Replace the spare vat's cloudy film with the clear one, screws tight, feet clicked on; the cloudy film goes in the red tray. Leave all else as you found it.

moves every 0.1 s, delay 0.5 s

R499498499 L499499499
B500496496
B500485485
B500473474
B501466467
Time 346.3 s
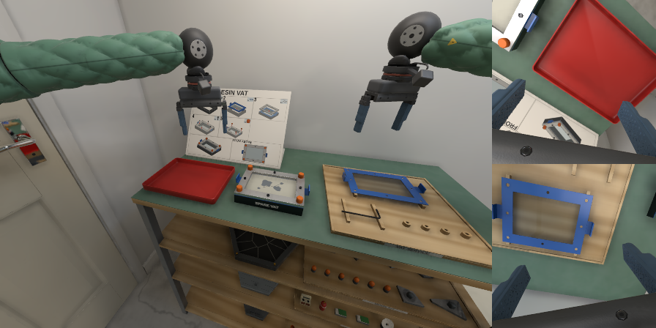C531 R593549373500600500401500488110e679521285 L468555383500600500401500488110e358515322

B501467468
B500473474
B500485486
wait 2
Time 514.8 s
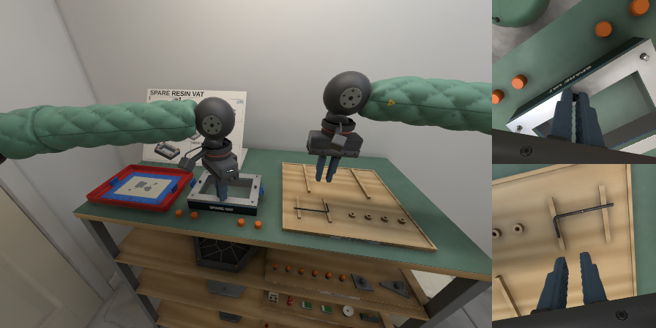C531 R552575349500600499401500516016e670530309 L483587345500600500461500592006e358541330

L499500499501553500500
L499500499500554500500
L499500499500554500500e502514503
L500500500500555500500
L500501500500554500500
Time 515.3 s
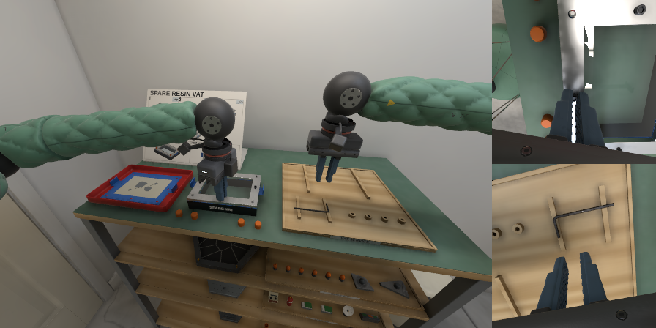C531 R552575349500600499401500516016e670530309 L483587344500600500557500582006e359548332

L500501500501553500500e503513503
L500501499501553499500
L500501499500553499500
L500501499500553500510
L500501499500535500500e500509501
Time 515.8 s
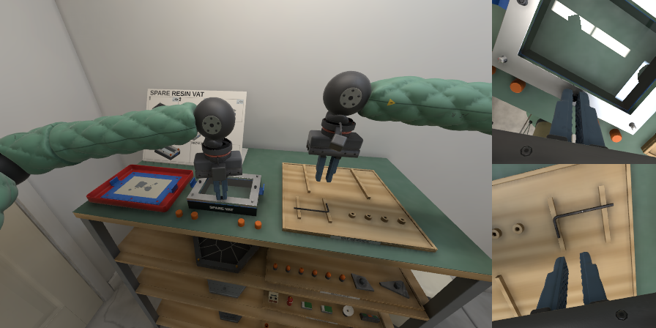C531 R552575349500600500401500516016e670530309 L483587345500600500600500493006e360554333

L500501499500515499500
hold
L499498499500498500500
L499498499500481500500
L499498499500461500500
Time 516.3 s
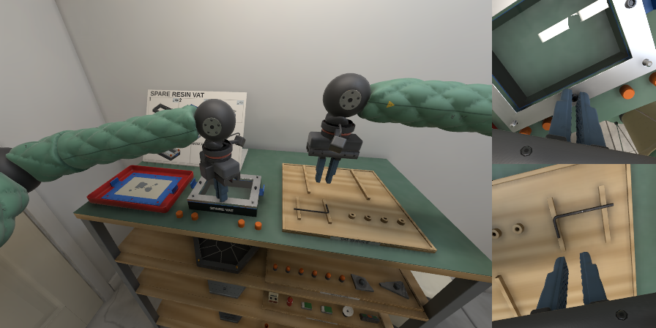C531 R552576349500600499401500516016e670531308 L483588344500600500556500417016e361560334

L499499499500449500500e497491498
L499499499500447500500
L499498499500446500500
L500498499501446500500
L500499499501446500500e499492499
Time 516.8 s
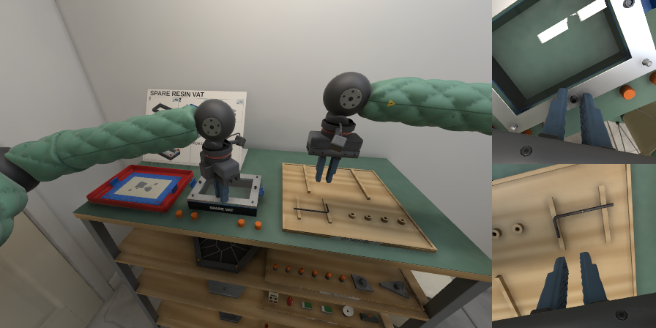C531 R552575349500600499401500516016e670531308 L483588345500600500576500436016e361558334

L499499498500446500500
L499498498500445500500
L499499499500447500500e498490498
L500499499500447500500
L500498499500447499500
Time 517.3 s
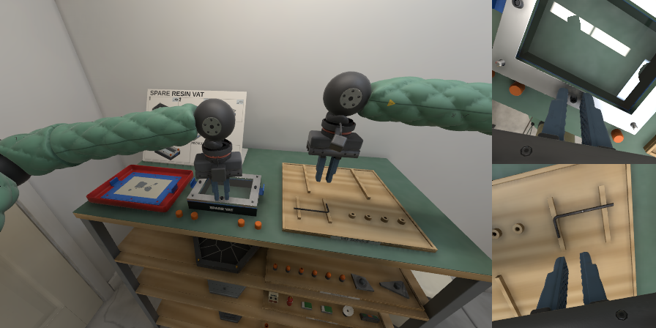C531 R552575349500600499401500516016e670531308 L483587345500600500595500530016e360552333

L499499499500447500500
L499499499500447500500e499489498
L500498499500446500500
L499498499500446500500
L499499499500447499500e499491497
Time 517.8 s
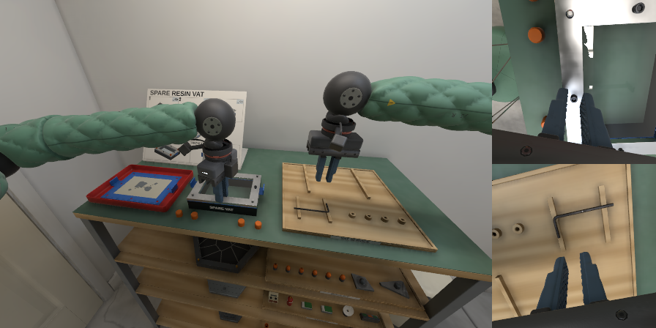C531 R552575349500600499401500516016e670530308 L483587344500600500523500597016e359546331

L499499499500446499500
L499498499500446500500
L499499499500445500500e501488498
L499499499500446500500
L499498498500447500500
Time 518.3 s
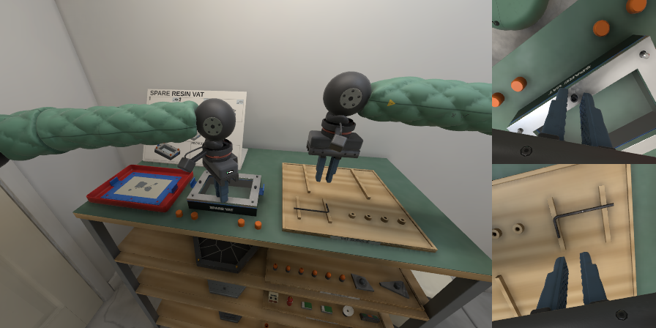C531 R552575349500600499401500516016e670530308 L483587345500600500430500571016e358539330

L499498499500447500500e502490498
L500498499500447500500
L500499499500447500500e502488498
L499498499501447500500
L499498499501458500484
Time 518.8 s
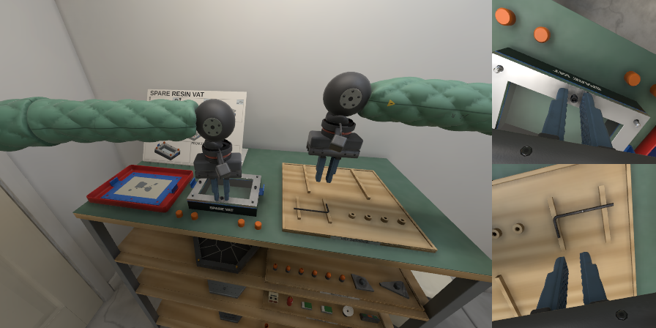C531 R552575349500600499401500516016e670531308 L483588344500600500403500477016e358532328

L499499499500479499500
hold
L499499499
hold
hold
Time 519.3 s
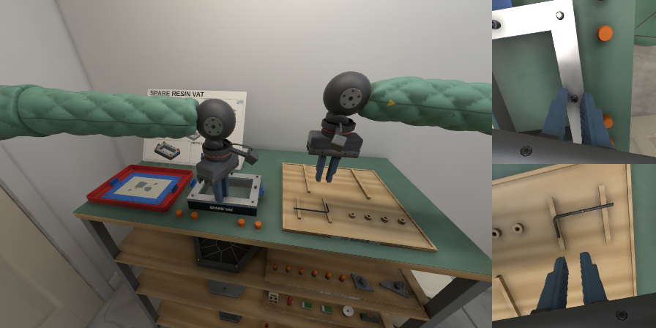C531 R552575349500600499401500516016e670531309 L483587345500600500462500407016e359524326

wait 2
L499499499500524500500e501506503
L499499499500547500500
L499499499501554500500
L499499499501553500500
L499499499500554500500e500516505
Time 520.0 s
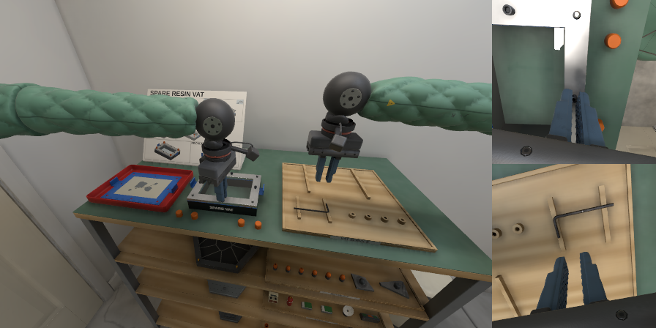C531 R552575349500600499401500516016e670530309 L483587345500600500466500406007e358524326

L500499499500553500500
L500499499500554500500
L500499499500553500500e501515505
L500499499500553500500
L500499499500554500500
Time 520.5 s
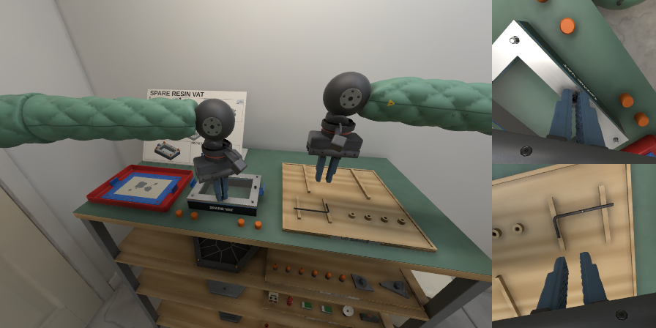C531 R552575349500600499401500516016e670530308 L483587344500600500404500474007e358531328

L500499499500554500500
L500499499500553500500e501514504
L500499499500554500500
L500499499500554500500
L500499499500555500500
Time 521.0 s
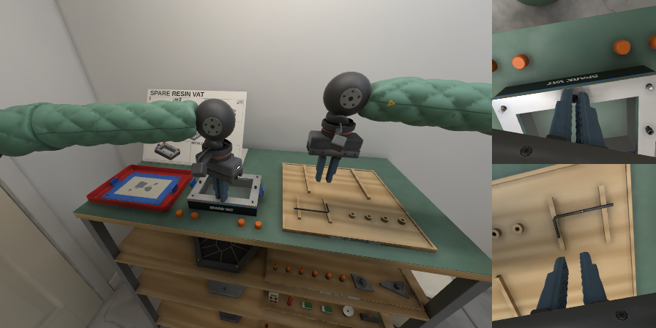C531 R552575349500600499401500516016e670531308 L483587344500600500428500569007e358539330

L500499499500553499500e503514503
L500499499500553499500
L500499499500554500500
L500499499500553500500e502514503
L500499498500553500500
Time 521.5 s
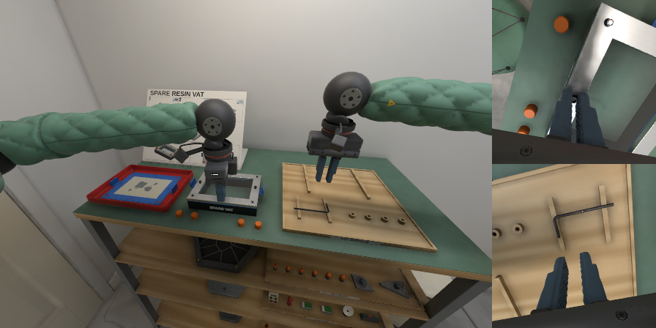C531 R552575349500600499401500516016e670531308 L483587345499600500521500598007e359546331

L500499498500553500500
L500499498500555500500e503514503
L500499498500554500500
L500499498499554500500e501512502
L500499498499553500500
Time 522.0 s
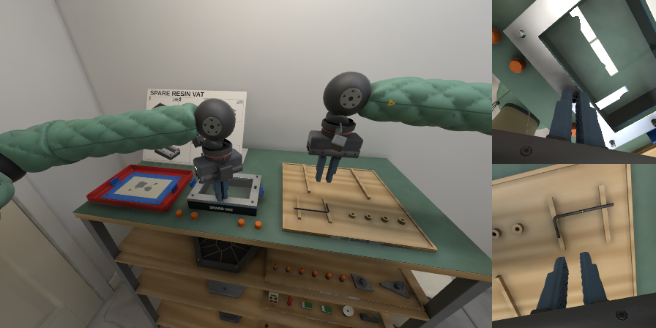C531 R552575349500600499401500516016e670530308 L483587345499600501594500535007e360552332

L500499499500552500510
L500499499500536499509
L499499499500514499500
hold
L499499499500499500500
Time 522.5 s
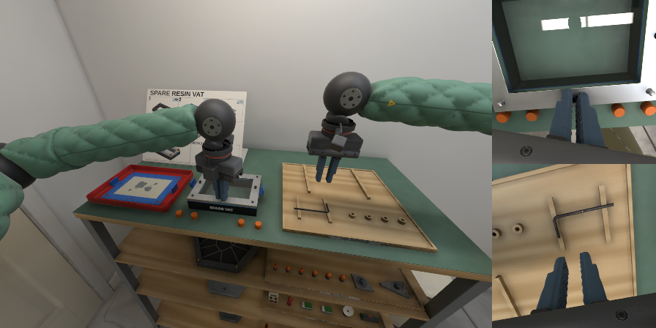C531 R552575349500600499401500516016e670530308 L483587344499600501578501438007e361557334

L500499499500482500500e499498500
L500499499500460500500
L499498498500449500500e499492499
L499499498500446500500
L499499499500446500500e497490498
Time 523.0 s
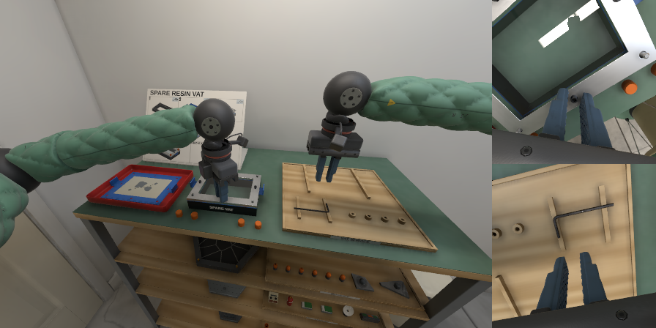C531 R552575349500600499401500516016e670530308 L483587345500600501555500416016e361560334

L499499499500446500500
L499498499501447500500
L500498499501447500500
L500498499500445499500e499490498
L499499499500446499500
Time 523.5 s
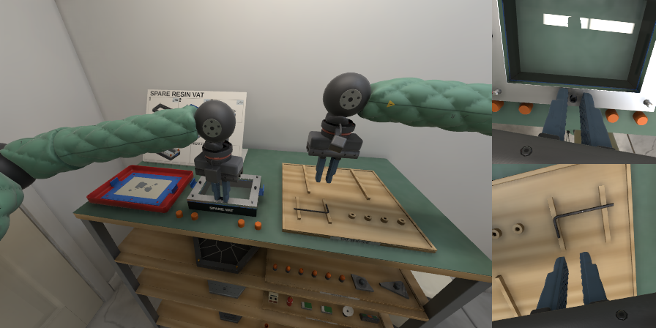C531 R552576349500600499401500516016e670531308 L483588344500600500600500491016e360554333

L499498499500447500500
L499498499500447500500
L499499499500448500500e501492499
L499499499500447500500
L500498499500446500500e499488498
